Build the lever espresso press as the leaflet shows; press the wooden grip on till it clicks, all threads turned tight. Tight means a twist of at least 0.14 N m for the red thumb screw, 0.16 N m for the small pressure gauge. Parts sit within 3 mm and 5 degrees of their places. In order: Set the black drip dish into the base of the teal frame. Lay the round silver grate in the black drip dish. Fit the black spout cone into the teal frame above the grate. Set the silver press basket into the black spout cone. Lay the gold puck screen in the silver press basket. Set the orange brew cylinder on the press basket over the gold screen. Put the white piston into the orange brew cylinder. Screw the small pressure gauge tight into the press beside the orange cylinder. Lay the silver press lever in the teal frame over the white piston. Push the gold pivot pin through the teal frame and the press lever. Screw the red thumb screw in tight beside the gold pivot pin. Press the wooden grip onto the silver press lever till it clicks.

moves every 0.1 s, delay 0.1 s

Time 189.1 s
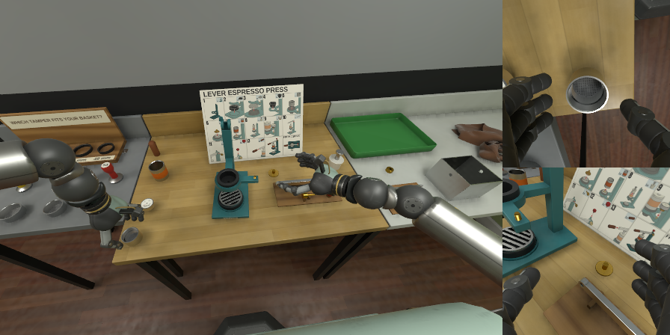C548 R536624355434541563560478577097t500442645i523556647m500556647r477557647e635596252 L408646313500600500490500400070t500545645i523457646m500457646r477457646e366539262

L500511499i500505500m500505500r500505500
L500505499t500495500i500504500m500504500r500504500
Lt500498500i500501500m500501500r500501500
Lt500493499i500504500m500504500r500504500
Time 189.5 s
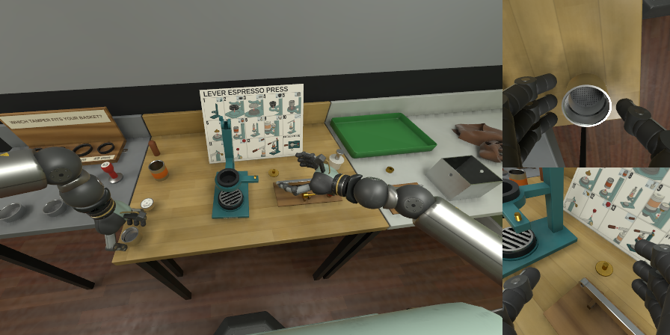C548 R536623355434541563560478577097t500442645i523556647m500556647r477557647e635596252 L408651313500600500490500400060t500540645i523462646m500463646r477462646e366544263

Lt500498500i500503500m500503500r500503500
Lt500495500i500505500m500505500r500505500
Lt500495500i500505500m500505500r500505500
Lm500505500r500505500
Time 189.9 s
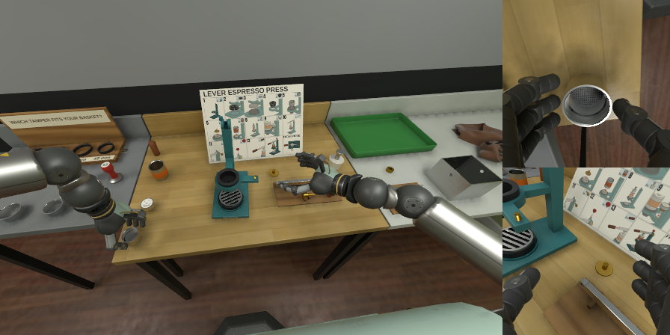C548 R536623355434541563560478577097t500442645i523556647m500556647r477557647e635596252 L408651313500600500490500400052t500536645i523466646m500466646r477466646e366544263

Lt500495500i500504500m500505500r500505500
Lt500501500i500504500m500499500r500505500
Li500504500m500499500r500505500
Li500504500r500505500
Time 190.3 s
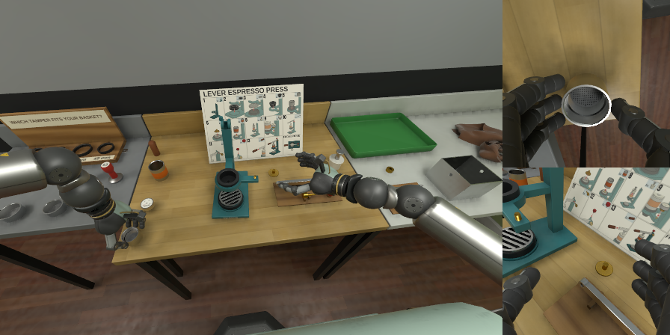C548 R536623355434541563560478577097t500442645i523556647m500556647r477557647e635596252 L408651313500600500490500400049t500534645i523471646m500468647r477472646e366544263

Li500504500r500505500
Li500504500r500505500
Li500504500r500505500
Li500504500r500499500
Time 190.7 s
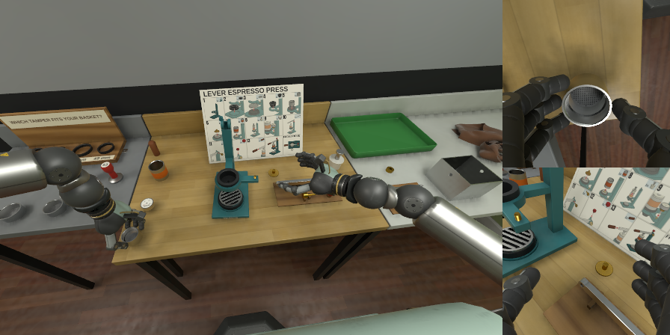C548 R536623355434541563560478577097t500442645i523556647m500556647r477557647e635596252 L408651313500600500490500400050t500535645i523475646m500467647r477477647e366544263

Li500504500r500499500
Li500504500
Li500504500
Li500504500
Lt500498500i500499500m500501500r500501500
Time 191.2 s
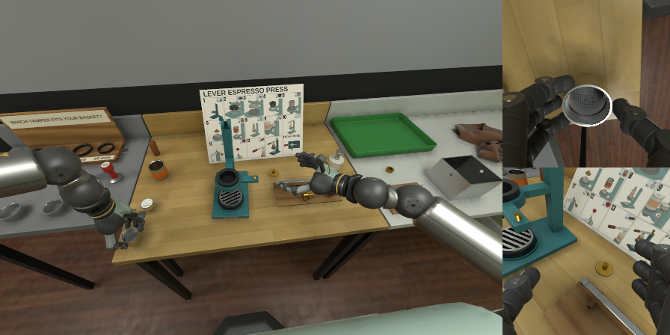C548 R536623355434541563560478577097t500442645i523556647m500556647r477557647e635596252 L408651313500600500490500400051t500536645i523480646m500467647r477476647e366544263

Lt500493499i500501499m500503499r500504499
Lt500488498i500504499m500506499r500506499
Lt500487497i500506498m500507499r500507498
Lr500507498
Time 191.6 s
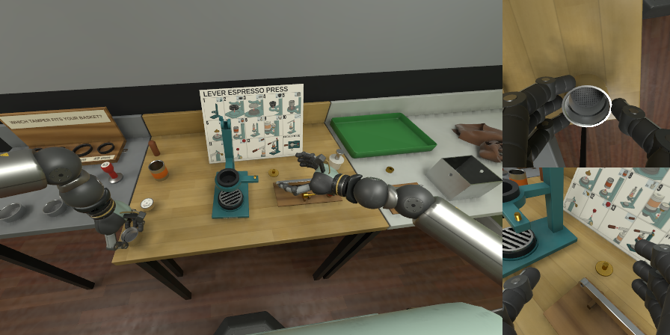C548 R536623355434541563560478577097t500442645i523556647m500556647r477557647e635596252 L408651313500600500490500400047t500534645i523481646m500469646r477477647e366544263

Lt500487497i500506499m500507499r500509498
hold
hold
L501490499
L503480500500502500500t500492498i500503499m500505499r500507498
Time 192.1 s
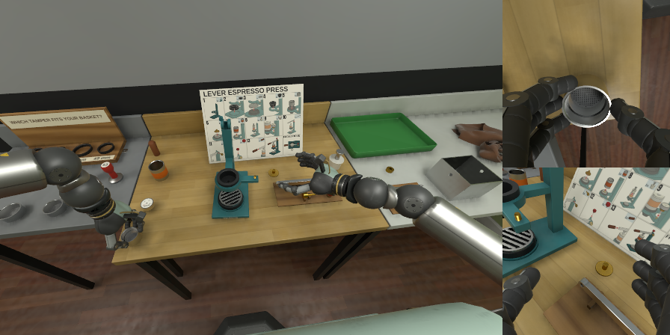C548 R536623355434541563560478577097t500442645i523556647m500556647r477557647e635596252 L408650312500600500490500400046t500533644i523482646m500469646r477477647e366543263

L513469504500506500500
L524461509500509500500t500491498
L535456515500511500500t500489498i500504499m500506499
L543453519500512500500t500487498m500507499r500508498e526471531
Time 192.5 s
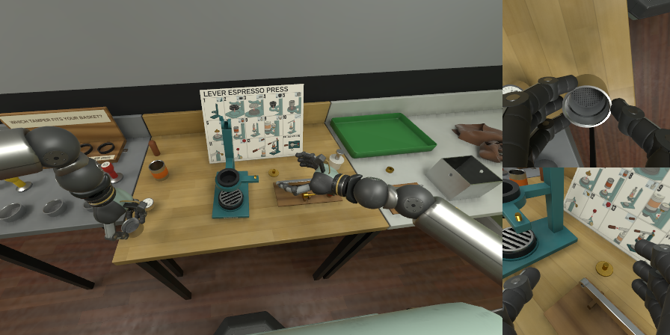C548 R537623355434541563560478577097t500442645i523556647m500556647r477557647e635596252 L415636316500600500481500402046t500533644i523482646m500469646r477477647e368539264

L547455521499511500500i500505498e533462533
L548456523500510500500t500487497e539460532
L550459524500510500500e541466530
L552463524500511500500e547466528
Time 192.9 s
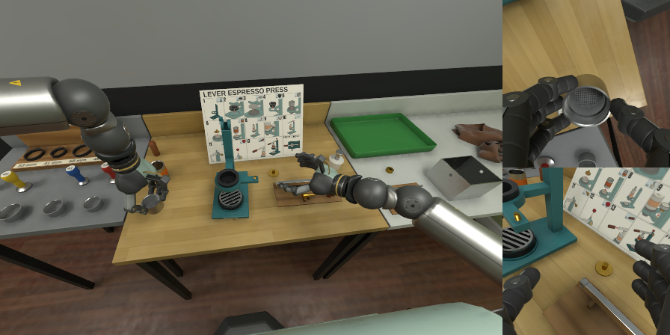C548 R536624355434541563560478577097t500442645i523556647m500556647r477557647e634597252 L435618325500600500465500406046t500533645i523483646m500469646r477477647e380524277

L553468525500511500500e551469526
L555472526501511500500e552478525
L557480526500512499500e553488526
L558489525500512499500e556495526
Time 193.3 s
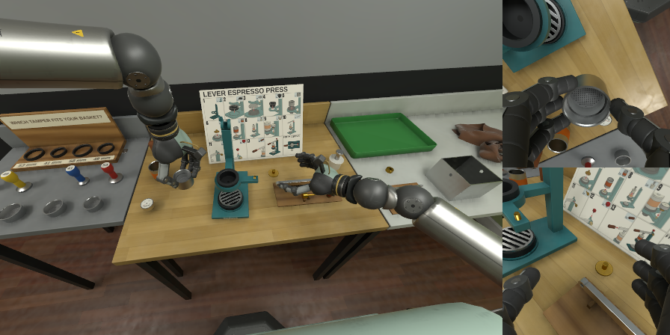C548 R536624355434541563560478577097t500442645i523556647m500556647r477557647e634596252 L458605337500600500450500414046t500533645i523483646m500469646r477477647e401512288

L554500523501512500500e554502524
L546508518501511500500e547507519
L533512512501509500500e535509514
L519512506500507500500e521509509
